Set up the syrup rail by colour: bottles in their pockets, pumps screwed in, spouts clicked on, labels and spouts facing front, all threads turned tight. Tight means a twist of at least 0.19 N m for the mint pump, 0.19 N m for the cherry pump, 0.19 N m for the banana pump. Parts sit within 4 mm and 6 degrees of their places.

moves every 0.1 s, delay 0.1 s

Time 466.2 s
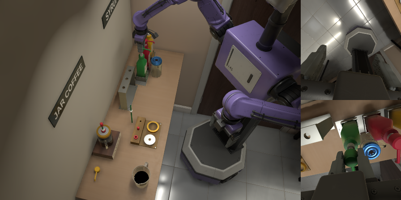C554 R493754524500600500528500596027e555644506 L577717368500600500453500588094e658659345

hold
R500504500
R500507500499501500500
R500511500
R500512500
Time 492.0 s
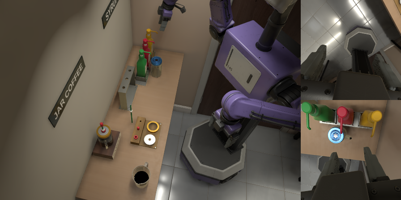C554 R522734552479598498491501600051e573636494 L576717368500600500453500588094e657659344

done
